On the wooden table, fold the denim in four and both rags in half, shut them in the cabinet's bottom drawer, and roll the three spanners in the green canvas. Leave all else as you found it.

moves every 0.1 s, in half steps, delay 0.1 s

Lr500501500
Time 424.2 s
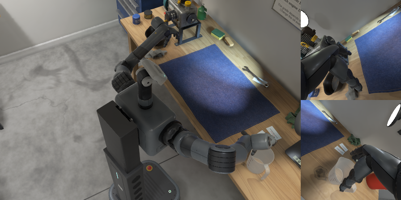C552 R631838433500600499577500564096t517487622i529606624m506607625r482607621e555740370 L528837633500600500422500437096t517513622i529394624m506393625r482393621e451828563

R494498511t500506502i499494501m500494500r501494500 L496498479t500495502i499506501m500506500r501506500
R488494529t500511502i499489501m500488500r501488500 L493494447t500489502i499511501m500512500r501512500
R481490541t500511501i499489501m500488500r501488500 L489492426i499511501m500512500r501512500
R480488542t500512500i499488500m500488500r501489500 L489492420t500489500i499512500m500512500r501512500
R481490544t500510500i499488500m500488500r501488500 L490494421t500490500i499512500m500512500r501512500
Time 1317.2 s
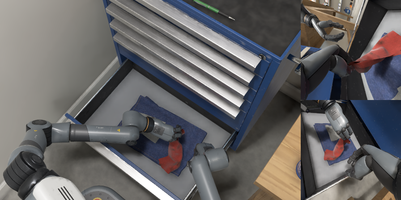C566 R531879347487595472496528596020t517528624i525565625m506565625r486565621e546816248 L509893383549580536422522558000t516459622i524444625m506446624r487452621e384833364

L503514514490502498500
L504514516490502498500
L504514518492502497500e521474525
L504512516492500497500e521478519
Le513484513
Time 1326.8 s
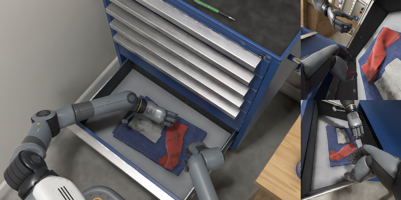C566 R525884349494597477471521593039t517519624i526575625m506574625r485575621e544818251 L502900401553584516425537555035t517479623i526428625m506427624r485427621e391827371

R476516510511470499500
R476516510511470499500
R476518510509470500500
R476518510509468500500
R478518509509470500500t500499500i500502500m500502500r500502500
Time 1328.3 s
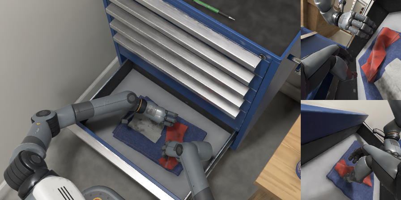C566 R507905358501600498410502543049t516514624i527580625m506580625r484580621e534825270 L502900401553584516425537555035t517479623i526428625m506427624r485427621e391827371

R487520504504484503500
hold
R500500500
hold
hold
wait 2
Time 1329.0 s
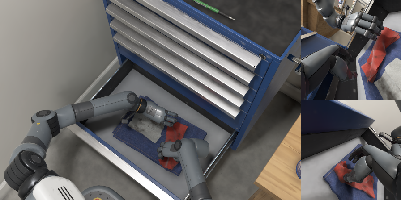C566 R504910360500600500405500531049t516514624i527580625m506580625r484580621e530827275 L502900401553584516425537555035t517479623i526428625m506427624r485427621e391827371

R503500501
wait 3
R500502500
R500506500
R500510500
R499512498
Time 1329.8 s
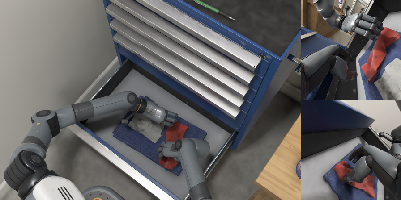C566 R504911360500600500405500531049t516514624i527580625m506580625r484580621e529827276 L502900401553584516425537555035t517479623i526428625m506427624r485427621e391827371

R499512498
R502510499
R502510499
R500510500499500498500
R500512500
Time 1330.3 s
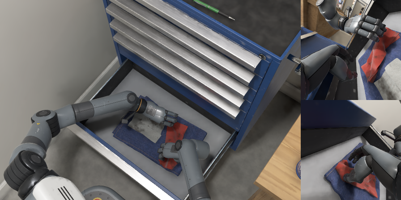C566 R504914359500600500405500531049t516514624i527580625m506580625r484580621e528828276 L502900401553584516425537555035t517479623i526428625m506427624r485427621e391827371

R500512500
R500510500
R500510500
R500510500
R498512501
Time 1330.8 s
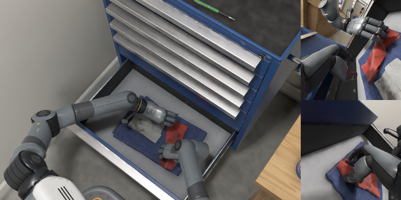C566 R504917359500600500405500531049t516514624i527580625m506580625r484580621e526829278 L502900401553584516425537555035t517479623i526428625m506427624r485427621e391827371

R498512501
R500510500
R502510499
R499510498
R497510499
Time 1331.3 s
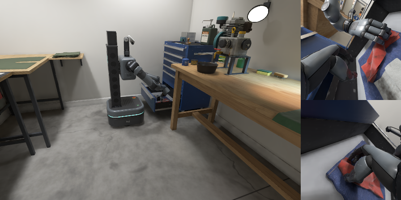C524 R536721735500600500437500578049t516514624i527580625m506580625r484580621e509631656 L556702771553584484467537587035t517479623i526428625m506427624r485427621e447629807

R499512502
R499512502
R500510500
R500510500
R499510502
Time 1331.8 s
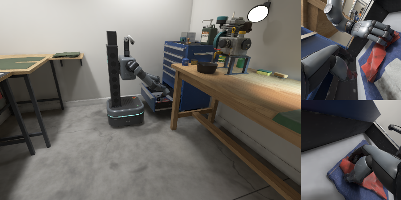C524 R536724735500600499437501578049t516514624i527580625m506580625r484580621e508631658 L556702771553584484467537587035t517479623i526428625m506427624r485427621e447629807

R500512500
R500510500
R500498500
Ri500501500m500501500
hold
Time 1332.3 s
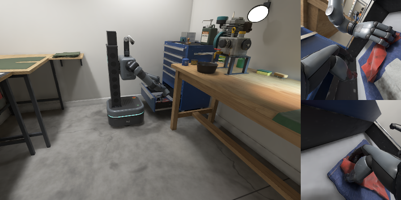C524 R536725735500600500437500578049t516513624i526579625m506579625r484580621e508632660 L556702771553583484467537587035t517479623i526428625m506427624r485427621e447629807

hold
Ri500501500
hold
Rt500498500i500504500m500502500r500502500
hold
R496502502i500504500m500503500r500503500
R495502504t500497500i501505500m500503500r500503500
R495500504
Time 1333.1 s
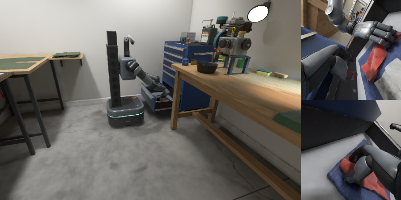C524 R535726736500600500437500578055t516511624i527583625m506583625r484583621e507632660 L556702771553583484467537587035t517479623i526428625m506427624r485427621e447629807

R497500505t500495500i501508500m500504500r500504500
R498502503t500497500i500505500m500502500r500502500
R497502505t500495500i501507500m500505500r500505500
R495502504m500503500
R495500504t500495500i501507500m500505500r500505500
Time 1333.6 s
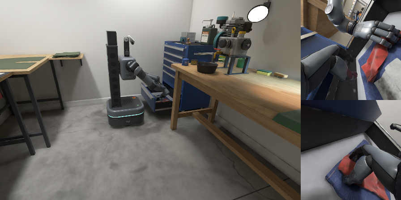C524 R534726737500600500437500578065t516507624i528590625m506587625r484587621e507632660 L556702771553584484467537587035t517479623i526428625m506427624r485427621e447629807

R496500502m500505500
R498502503t500495500i501506499m500507500r500504500
R497502505i500505499m500505500r500504500
R497500505t500494500i501505499m500506500r500505500
R496500502i500504500m500505500
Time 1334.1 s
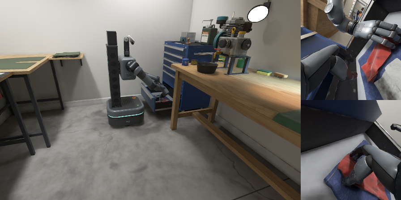C524 R533726738500600500437500578080t516500624i528599624m506595625r483594622e507632661 L556702771553584484467537587035t517479623i526428625m506427624r485427621e447629807

R496500502t500495499i500502500m500506499r500504499
R498502503i500498501
Rt501497500m500503500
Rt501497500i500497501m500502500r500501500
Rt501499500m500501500
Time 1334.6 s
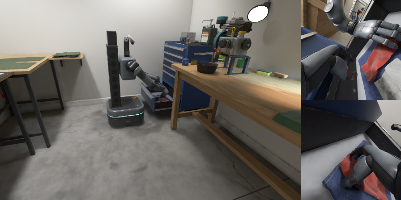C524 R533726739500600500437500578088t517495624i528598625m506601624r483598621e507632662 L556702771553584484467537587035t517479623i526428625m506427624r485427621e447629807

Ri500498500
Rm500499500
hold
Rt500501500
R500498500m500499500
R500486500m500498500
R498474499
R500466500i500501500
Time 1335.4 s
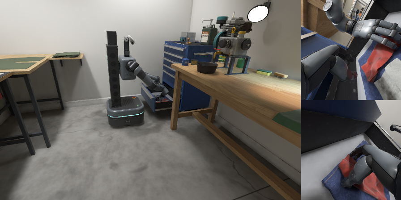C524 R533723739500600500437501578085t517496623i528597625m506599624r483598621e507632659 L556702771553584484467537587035t517479623i526428625m506427624r485427621e447629807

R501466498t500504500i500497500m500497500r500497500
R507464492499508502500t500506500i499495500m500494500r501494500
R512464484497514501500
R514464480497516501500t499504500i500495500m500494500r501494500
R513464482495518501500t500508500i500496500m500498500
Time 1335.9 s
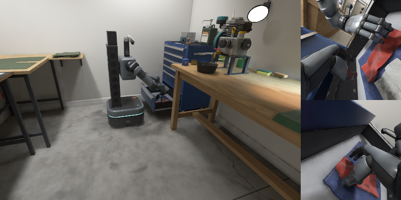C524 R535714736500600498443501582075t517502624i528593625m506593624r483593621e509631652 L556702771553583484467537587035t517479623i526428625m506427624r485427621e447629807

R516464481495518501500t500502500i500498500m500498500r500498500
R516464481496516500500
R514462480496516500500
R513466482497516501500
R509480489497510501500
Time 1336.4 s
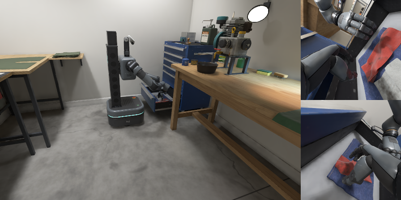C524 R538704731499600494457505590069t517504624i527590625m506591624r484590621e511628642 L556702771553583484467537587035t517479623i526428625m506427624r485427621e447629807

hold
R500498500500500500500
hold
hold
R506492494497512501500t500503500i500497500m500497500r500497500 L490504506501498505500t500503500i500497500m500497500r500497500
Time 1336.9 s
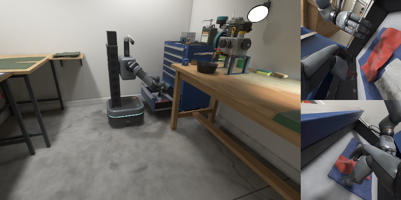C524 R539702730499600494460505591069t517504624i528590625m506591624r484590621e511627639 L556702771553584484467537587035t517479623i526428625m506427624r485427621e447629807

R511484486495522504500t500509500i499491500m500491500r501491500 L479508508505498512500t500509500i501491500m500491500r499491500
R513480482495526504500t500512500i499488500m500488500r501488500 L475508511506498513500t500514500i501486500m500486500r499487500
R513480482494526503500t500512500i499488500m500488500r501488500 L476508509506498513500t500518500i502483500m500483500r499485500
R513480482494526503500t500510500i499488500m500488500r501488500 L475510511506498513500t500519500i502483500m500482500r498483500
R513480482494526503500t500509500i499488500m500488500r501488500 L473510510506498513500t500515500i501487500m500486500r499486500
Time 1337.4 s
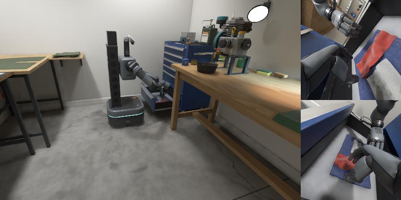C524 R542698726494599490479509597045t517516624i526577625m506578624r485577621e511626635 L550704774544589489462530588066t517494624i527412625m506411625r484413621e446625810

R512480484494526503500t500509500i499490500m500489500r501490500e502488478 L474510508506498513500i501492500r499490500
R512480484494526503500t500509500i499495500m500496500r500495500 L476508509506498513500
R512480484494524503500t500503500i500497500m500496500r500497500 L478508510504496514500
R513480482494524503500t500503500 L475510511504496514500
R513480482495526501500t500503499i500496499 L475510511506498513500
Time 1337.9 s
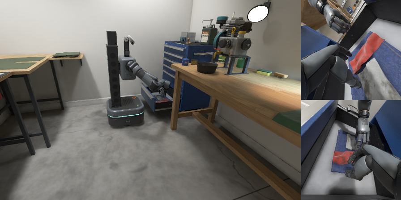C524 R545692721488598486503514599023t517527624i525566625m506566624r486566621e511623629 L543707776533594495456520588089t517506623i528401625m506400625r483400622e445620815

R513480482495526501500t500501500i500499500 L476508509506498513500e505476512
R513480482495526504500t500501500 L475510511506498513500
R513480482495526504500 L475510511506498513500
R512482484494526503500 L476510509505498515500
R514480485494526503500 L476510509505498515500
